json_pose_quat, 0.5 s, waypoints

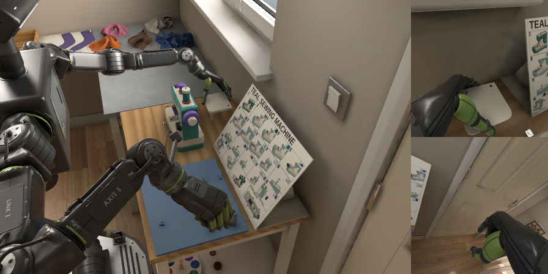R 410 -435 290, 14 -10 -98, 81 -56 17, 23, tips 15 20 124, 15 73 125, 7 44 74, -10 40 66, -22 39 59. L 657 271 111, -3 -54 -84, -100 5 1, 94, tips 15 11 123, 21 -98 126, 4 -98 125, -13 -93 122, -28 -104 103. Base. Camera 259 -878 930, 22 73 -64, 95 -30 -1
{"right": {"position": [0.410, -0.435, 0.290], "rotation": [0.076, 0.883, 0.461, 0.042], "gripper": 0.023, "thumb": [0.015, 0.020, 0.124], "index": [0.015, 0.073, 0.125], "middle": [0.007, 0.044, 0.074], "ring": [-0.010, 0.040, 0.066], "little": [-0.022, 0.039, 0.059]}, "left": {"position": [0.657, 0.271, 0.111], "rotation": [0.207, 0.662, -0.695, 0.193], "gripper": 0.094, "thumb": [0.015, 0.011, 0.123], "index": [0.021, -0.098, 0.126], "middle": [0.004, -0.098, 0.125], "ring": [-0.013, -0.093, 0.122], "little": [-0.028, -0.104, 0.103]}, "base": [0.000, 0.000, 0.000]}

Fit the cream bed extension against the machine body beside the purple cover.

{"right": {"rotation": [0.077, 0.883, 0.461, 0.042], "little": [-0.021, 0.040, 0.059]}, "left": {"position": [0.626, 0.340, 0.153], "rotation": [0.212, 0.644, -0.711, 0.189], "gripper": 0.079, "thumb": [0.015, -0.013, 0.128], "index": [0.020, -0.086, 0.127], "middle": [0.004, -0.090, 0.125], "ring": [-0.012, -0.091, 0.122], "little": [-0.028, -0.102, 0.103]}}
